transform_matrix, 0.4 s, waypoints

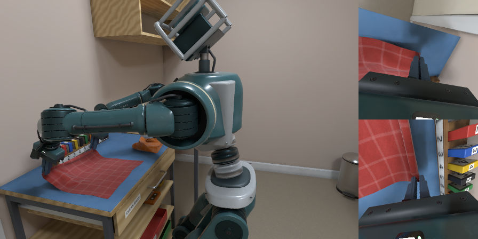R 639 -140 864, 37 -1 -93, 93 0 37, 8. L 653 139 869, 37 -1 -93, 93 1 37, 2. Base. Camera -110 754 1303, 28 -92 -27, -96 -29 -2
right matrix: 0.004 0.928 0.372 0.639 1.000 -0.002 -0.006 -0.140 -0.005 0.372 -0.928 0.864; gripper: 0.008
left matrix: -0.009 0.929 0.369 0.653 1.000 0.014 -0.011 0.139 -0.016 0.369 -0.929 0.869; gripper: 0.002
base: 0.000 0.000 0.000

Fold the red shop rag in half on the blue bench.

right matrix: 0.004 0.930 0.367 0.627 1.000 -0.002 -0.008 -0.140 -0.007 0.367 -0.930 0.876; gripper: 0.004
left matrix: -0.010 0.931 0.364 0.639 1.000 0.015 -0.010 0.139 -0.015 0.364 -0.931 0.883; gripper: 0.000
